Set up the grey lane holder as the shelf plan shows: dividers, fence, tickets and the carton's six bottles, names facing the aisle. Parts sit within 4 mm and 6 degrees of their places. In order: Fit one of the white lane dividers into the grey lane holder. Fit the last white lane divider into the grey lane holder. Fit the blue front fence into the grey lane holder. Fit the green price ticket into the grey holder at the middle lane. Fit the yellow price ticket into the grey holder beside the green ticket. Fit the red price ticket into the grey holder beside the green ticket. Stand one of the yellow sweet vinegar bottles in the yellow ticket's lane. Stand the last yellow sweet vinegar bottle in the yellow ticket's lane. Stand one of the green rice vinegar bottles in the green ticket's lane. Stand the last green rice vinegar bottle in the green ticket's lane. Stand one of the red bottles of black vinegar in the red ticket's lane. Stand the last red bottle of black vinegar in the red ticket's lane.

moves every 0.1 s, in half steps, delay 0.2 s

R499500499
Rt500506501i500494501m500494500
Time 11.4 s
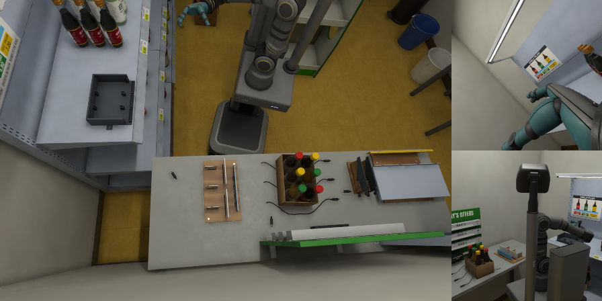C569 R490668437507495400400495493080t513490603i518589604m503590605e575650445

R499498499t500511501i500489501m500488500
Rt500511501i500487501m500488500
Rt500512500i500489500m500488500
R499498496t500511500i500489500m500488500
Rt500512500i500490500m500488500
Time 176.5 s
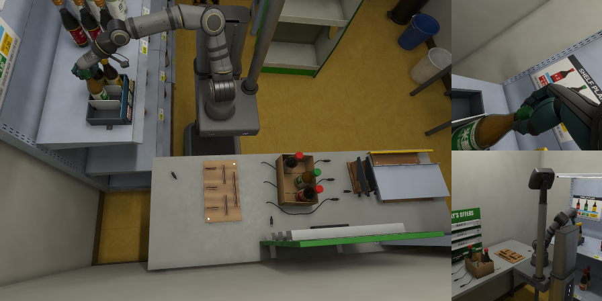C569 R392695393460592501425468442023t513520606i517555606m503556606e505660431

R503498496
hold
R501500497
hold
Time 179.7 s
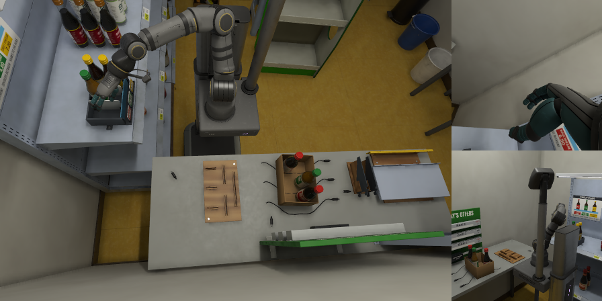C569 R421687355463591484455467417046t513510605i518569605m504569606e512658429

R609516409499466498500e512500503
R612516410497466499500e513500500
R614516415498466501500e512500501
R616516419500466500500
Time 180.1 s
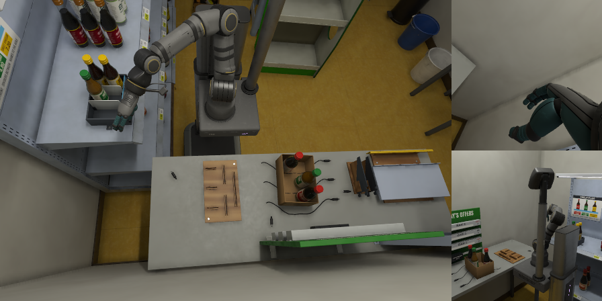C569 R439689339467592477471467410046t513510605i518569605m504569606e515657430

R621516423499466498500
R622516427499468498500
R624516430499468498500
R626516434499468498500
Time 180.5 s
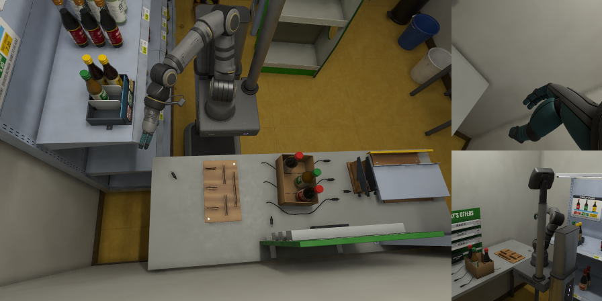C569 R459692326472591471488467406046t513510605i518569605m504569606e516657430

R628516438499466498500
R630516443499466498500
R632516447499466498500
R632516451499468498500
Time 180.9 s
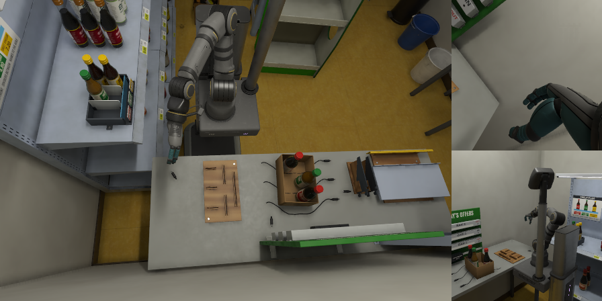C569 R483695315479591465508466406046t513510605i518569605m504569606e514657429

R635516456499468498500
R636516460499468498500
R638516464499468498500
R638516468499468498500
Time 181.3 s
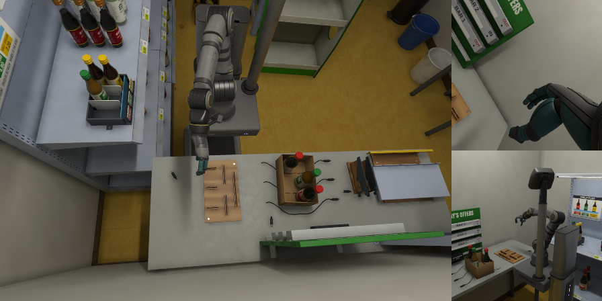C569 R506697307486591462525466409046t513510605i518569605m504569606e512656426

R638516473499466498500
R638516477499466498500
R638516482499466498500
R641514487499468498500
